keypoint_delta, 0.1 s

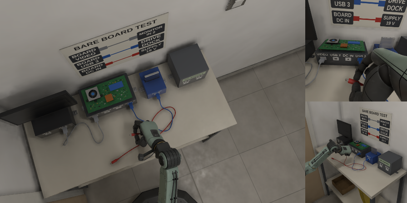R -84 1325 197, -53 85 1, -6 -5 100, 0, tips 21 42 129, 27 66 132, 8 54 76, -13 52 68. Camera 1418, 0 97 26, 100 0 0

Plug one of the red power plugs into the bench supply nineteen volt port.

R540490512500500519506500519t503514493i501486491m500499500r500500500
